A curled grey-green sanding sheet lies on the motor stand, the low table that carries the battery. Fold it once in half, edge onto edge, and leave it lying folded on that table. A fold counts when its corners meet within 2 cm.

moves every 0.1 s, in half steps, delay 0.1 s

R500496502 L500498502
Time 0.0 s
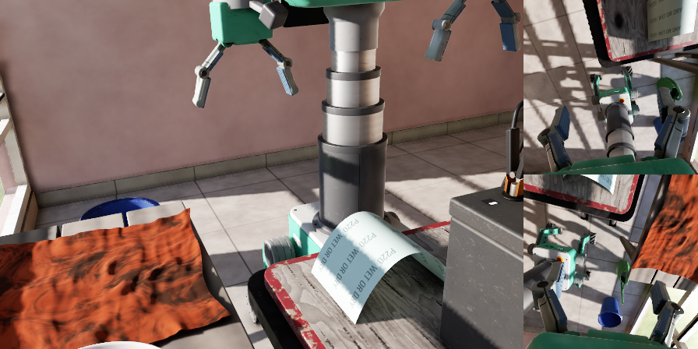C522 R495538419500600500406500466116e495401441 L577528427500600500406500465116e648444463

R509500495
R520506483
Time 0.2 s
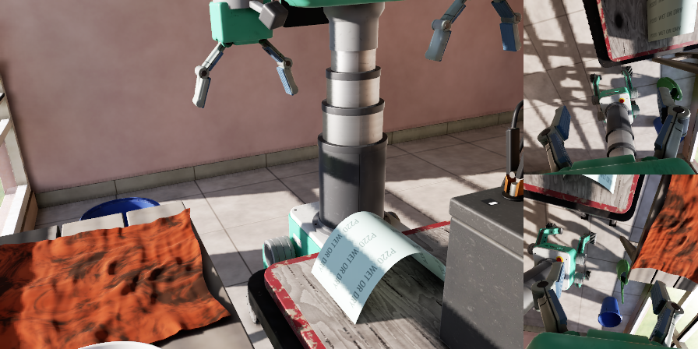C522 R495538419500600500406500466116e495402441 L577528427500600500406500465116e648445463

R538514467 L502496502
R554520450
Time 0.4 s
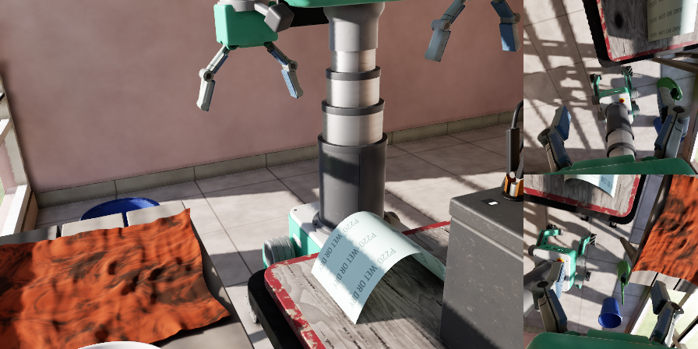C522 R497539417500600500406500466116e496402440 L577528427500600500406500465116e648445463

R566524437
R573528430
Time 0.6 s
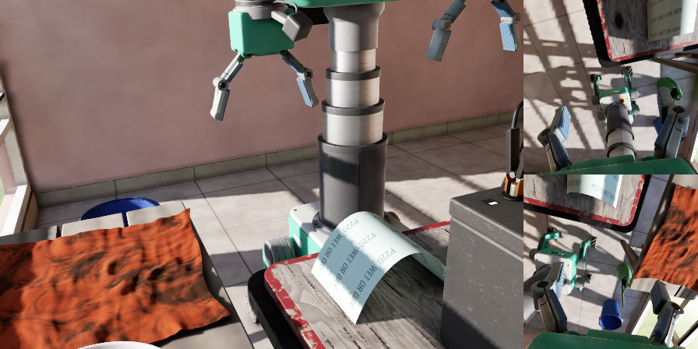C522 R505542409500600500406500466116e504407436 L577528427500600500406500465116e648444463

R575528427
R575528429
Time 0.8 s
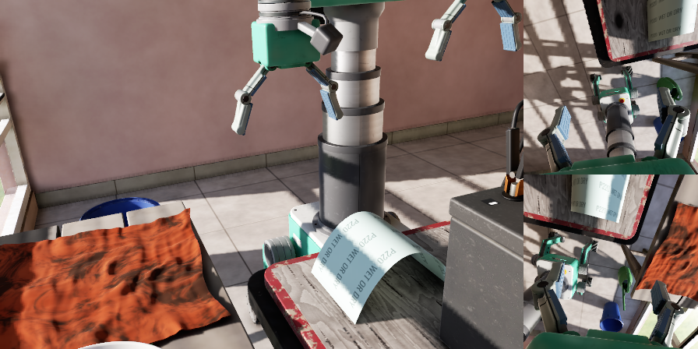C522 R513546401500600501406500466116e510412433 L577528427500600500406500465116e648444463

R575530429
R575536429498500500500
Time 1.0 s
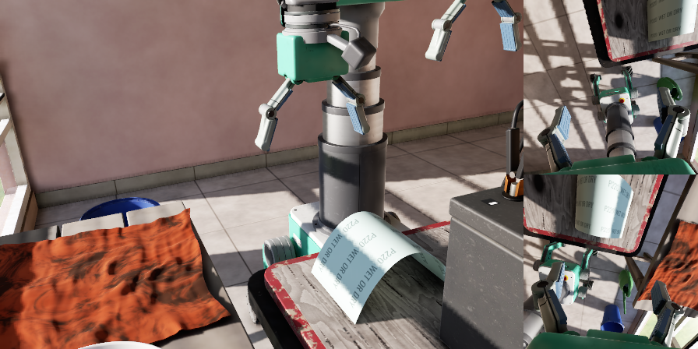C522 R520549394500600501406500466116e515418430 L577528427500600500406500465116e648444463

R566540437
R559548446
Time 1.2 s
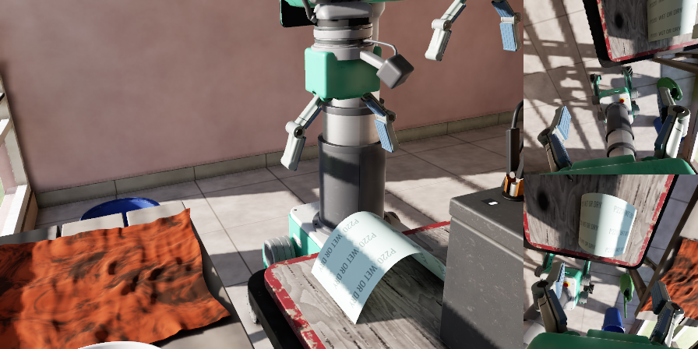C522 R528554387499600501406500466116e521425428 L577528427500600500406500465116e648444463

R545544458
R530534472
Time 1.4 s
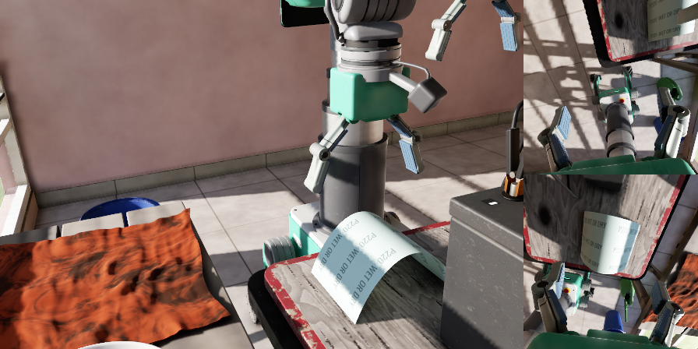C522 R533559382499600501406500466116e524431425 L577528427500600500406500465116e648444463

R516518484
R505506495
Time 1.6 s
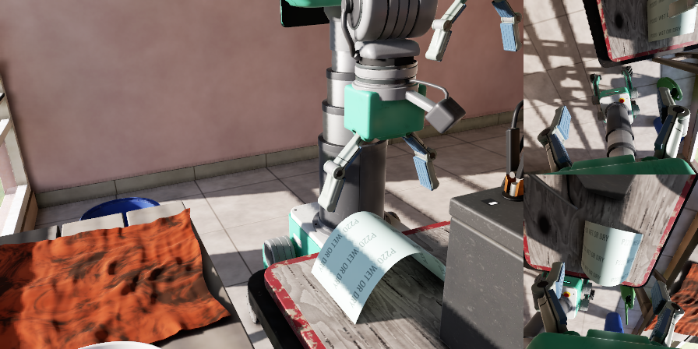C522 R535562380500600500406500466116e526434424 L577528427500600500406500465116e648444463

hold
hold
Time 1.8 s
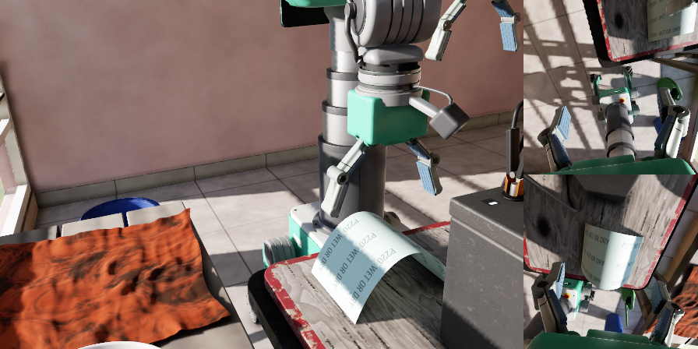C522 R535562380500600500406500466116e526435424 L577528427500600500406500465116e648444463

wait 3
R501494504
R501492504
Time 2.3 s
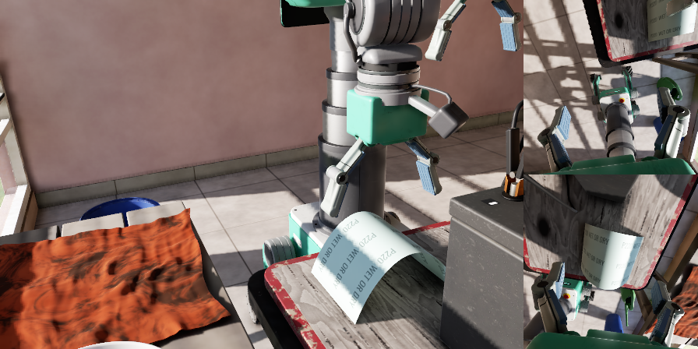C522 R535562380500600500406500466116e525434424 L577528427500600500406500465116e648444463

hold
hold
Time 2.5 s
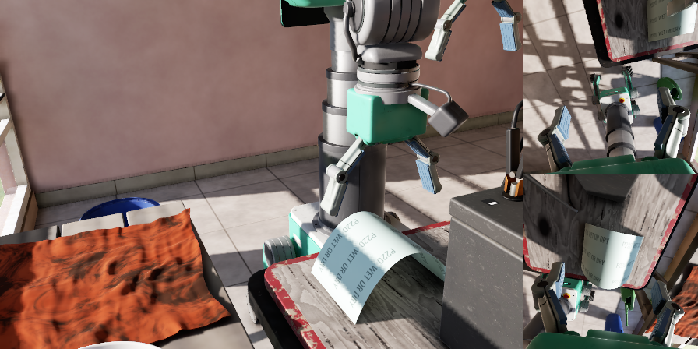C522 R535561380500600500406500466116e525434424 L577528427500600500406500465116e648444463

hold
R500510502500500500493
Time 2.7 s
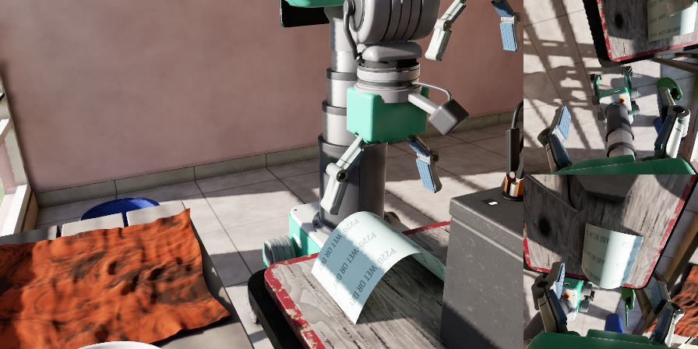C522 R535561380500600500406500466116e525434424 L577528427500600500406500465116e648444463

R502524500500500500483
R502534500
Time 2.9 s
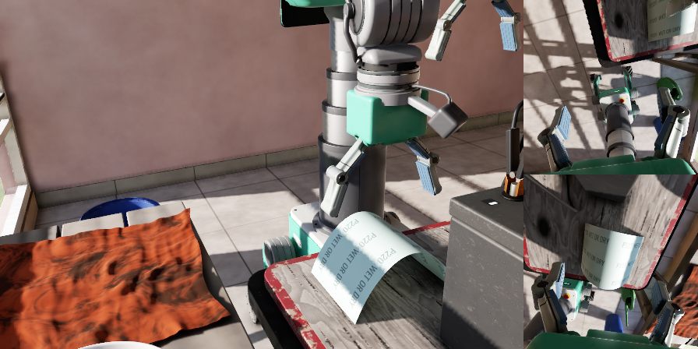C522 R535564380500600500406500466116e526436423 L577528427500600500406500465116e648444463

R502536498500500500477
R502534500
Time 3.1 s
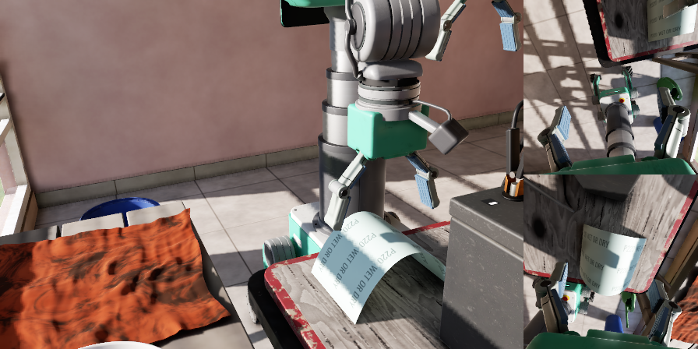C522 R535568379500600500406500466092e526439421 L577528427500600500406500465116e648444463

R502528500
R500514502
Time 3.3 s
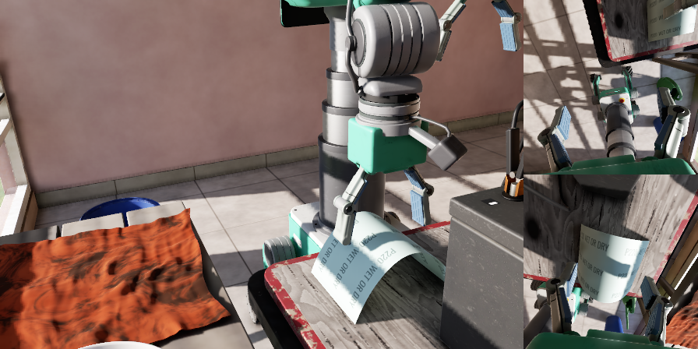C522 R535571379500600501406500466093e526442420 L577528427500600500406500465116e648444463

hold
hold
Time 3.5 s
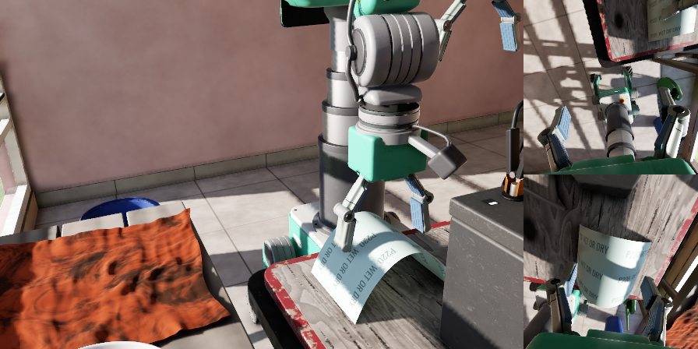C522 R535572379500600500406500466093e526443420 L577528427500600500406500465116e648444463

R500496502498500500477
hold
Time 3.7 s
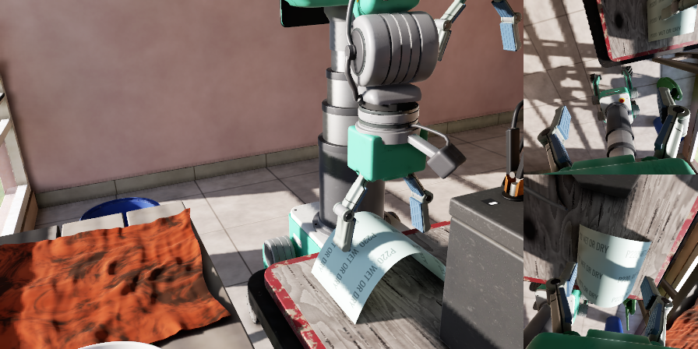C522 R535572379500600500406500466093e526443420 L577528427500600500406500465116e648444463

hold
hold
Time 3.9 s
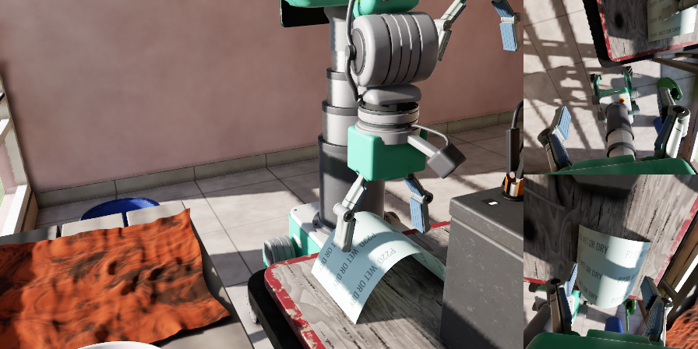C522 R535572379500600500406500466090e526443420 L577528427500600500406500465116e648444463

hold
hold
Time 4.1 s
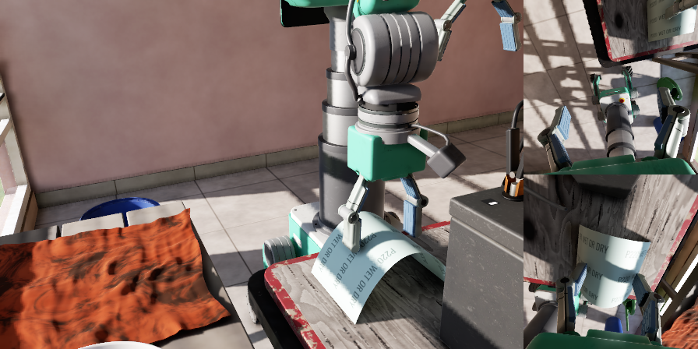C522 R535572379500600500406500466070e526443420 L577528427500600500406500465116e648444463

R502496502500500500479
hold
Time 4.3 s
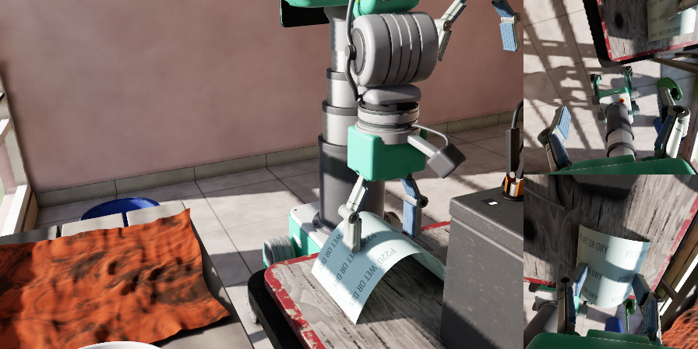C522 R535572379500600500406500466066e526443420 L577528427500600500406500465116e648444463

hold
hold
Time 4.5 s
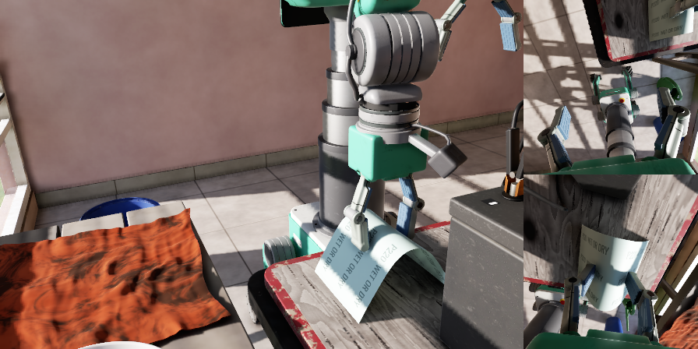C522 R535572379500600500406500466049e526443420 L577528427500600500406500465116e648444463

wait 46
R500496502500500500490
R500496502500500500490
R500494502500500500490
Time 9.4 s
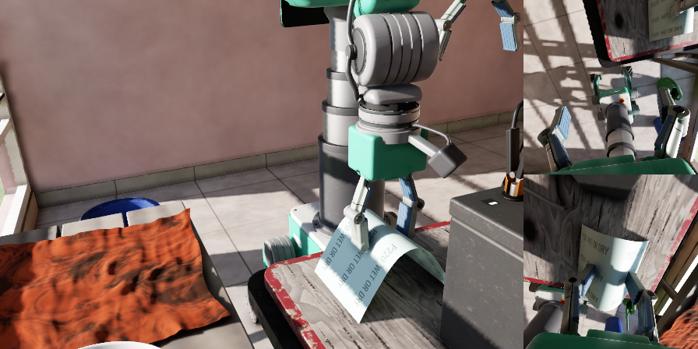C522 R535572379500600500406500466042e526443420 L577528427500600500406500465116e648444463

R500492502500500500490
R500488502500500500490
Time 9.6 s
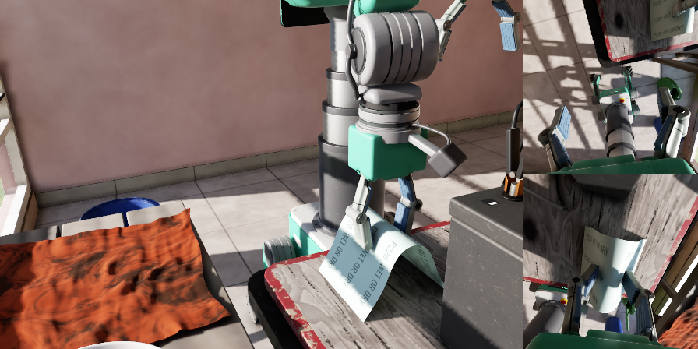C522 R535572379500600500406500466039e526443420 L577528427500600500406500465116e648444463

R500486502500500500490
R500486502500500500490
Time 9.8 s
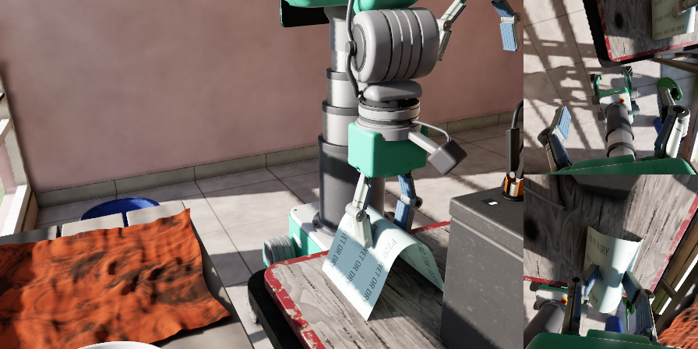C522 R535570379500600500406500466037e526441420 L577528427500600500406500465116e648444463

R500492502500500500490
R500496502500500500490
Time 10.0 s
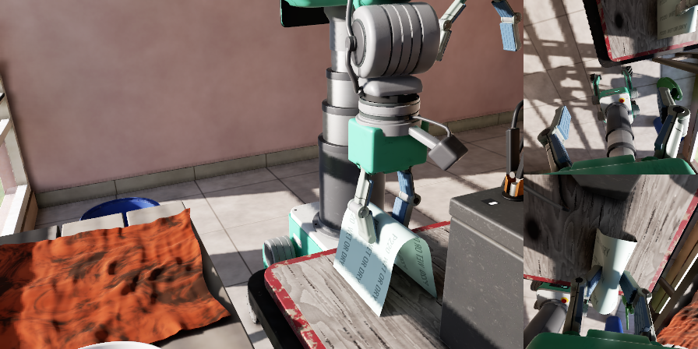C522 R535570379500600500406500466027e526441420 L577528427500600500406500465116e648444463

R500498502500500500490
R500498502500500500490
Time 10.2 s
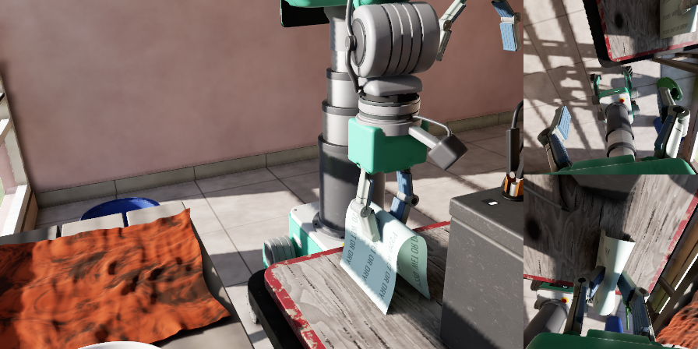C522 R535570379500600500406500466018e526441420 L577528427500600500406500465116e648444463

R501496504500500500491
R501496504500500500495
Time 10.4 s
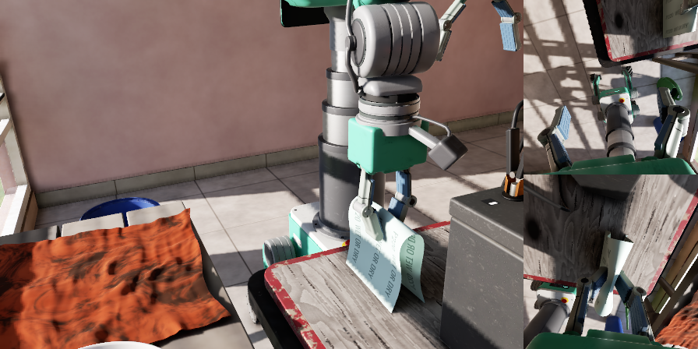C522 R535570379500600500406500466008e526441420 L577528427500600500406500465116e648444463

hold
hold
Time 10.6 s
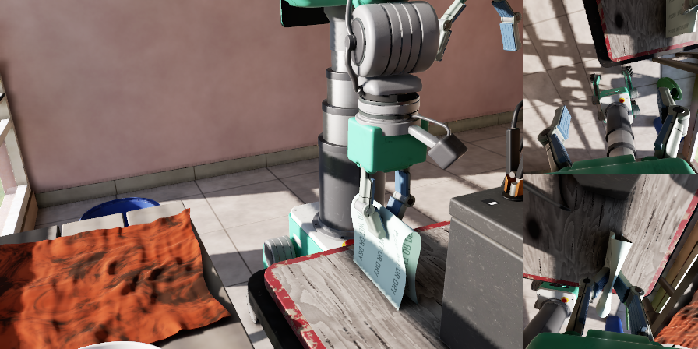C522 R535570379500600500406500466003e526441420 L577528427500600500406500465116e648444463

R502484502504502487500
R504472503509502475500
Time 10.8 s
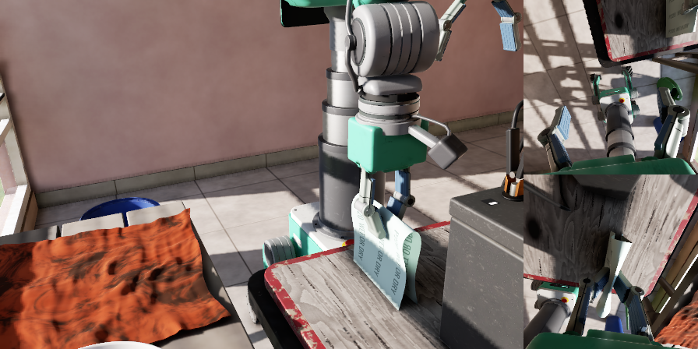C522 R535569380502600501406503466003e523440420 L577528427500600500406500465116e648444463

R504472503512502466500
R506484503511500464500
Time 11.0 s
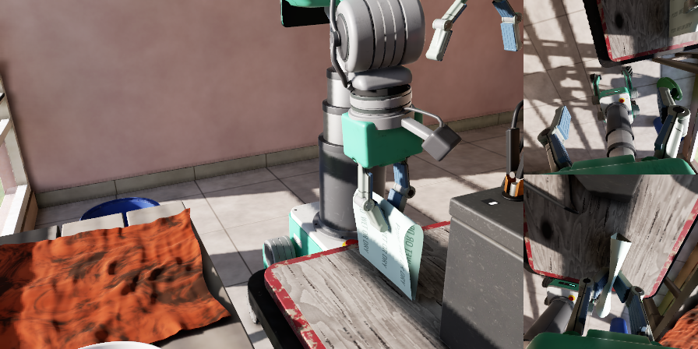C522 R536566380514599505407515467003e513438416 L577528427500600500406500465116e648444463

R509496505513500462500
R509504505513500462500
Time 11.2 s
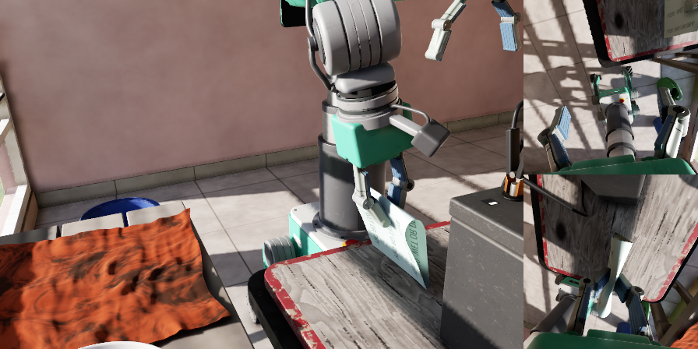C522 R537566380527596509410528468003e501440412 L577528427500600500406500465116e648444463

R506506503513500462500e397554467
R506508503513500462500
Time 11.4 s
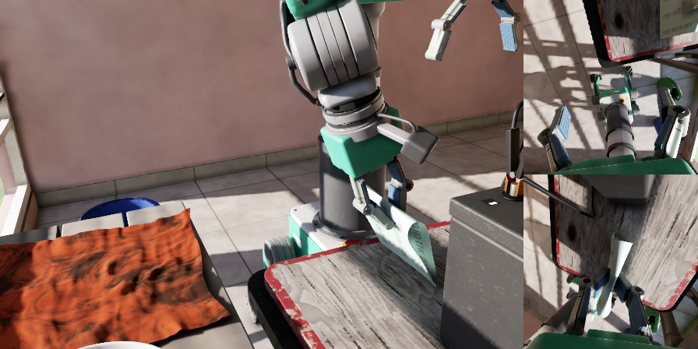C522 R537567380539591514414541470003e490444409 L577528427500600500406500465116e648444463

R504512503513500462500
R503518504513500462500
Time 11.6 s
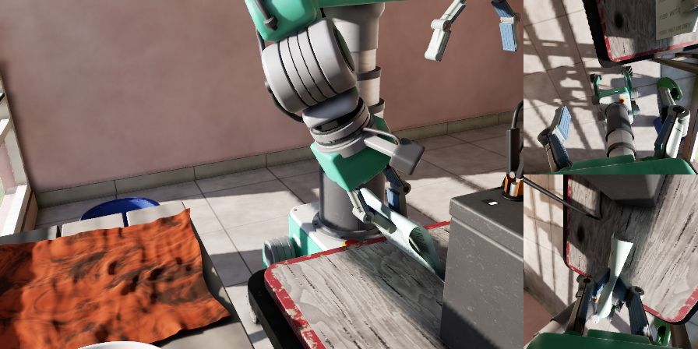C522 R538568380548586517419551471003e485447407 L577528427500600500406500465116e648444463

R498522502513500462500
R494524499513500464500
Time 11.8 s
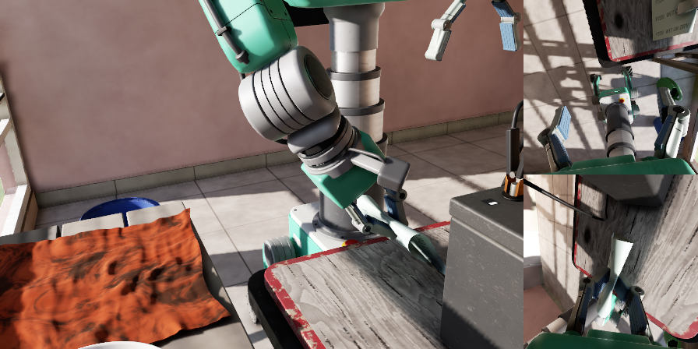C522 R538571380561576522428565475003e472459405 L577528427500600500406500465116e648444463

R481530494508500473500
R473536494506500481500
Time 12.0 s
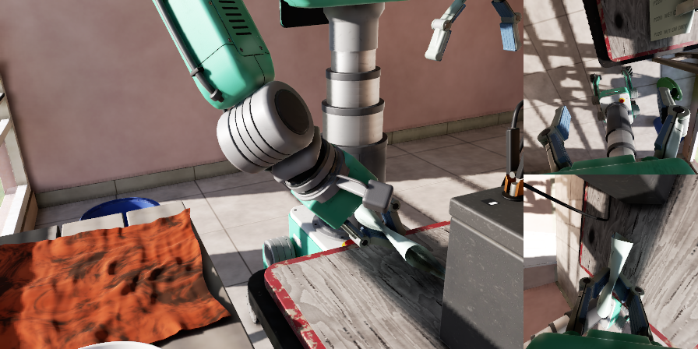C522 R536574379569568525436573477003e467468405 L577528427500600500406500465116e648444463

R471534494502500488500
R477528493503500492500
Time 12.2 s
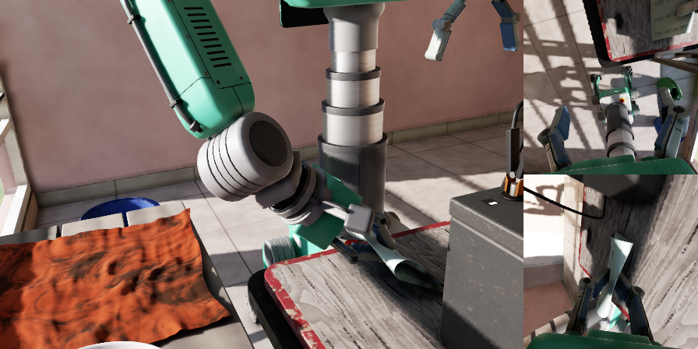C522 R533577379571565525439576478003e465471405 L577528427500600500406500465116e648444463

R485514496
hold
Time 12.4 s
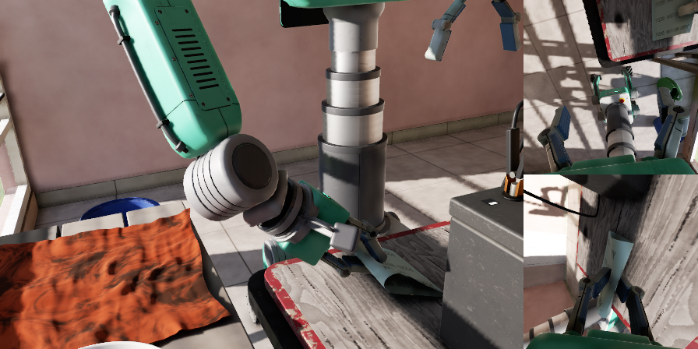C522 R531581378573563526441578479003e463477405 L577528427500600500406500465116e648444463

hold
hold
hold
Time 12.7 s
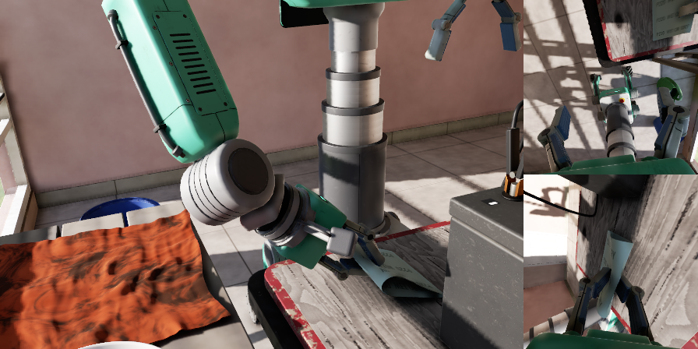C522 R531580378573563526441578479003e463477405 L577528427500600500406500465116e648444463

R502498502500500500510
hold
hold
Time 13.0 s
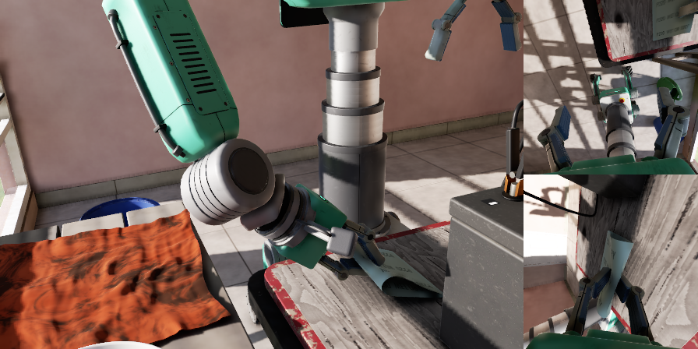C522 R531581378573563526441578479003e463477405 L577528427500600500406500465116e648444463

hold
hold
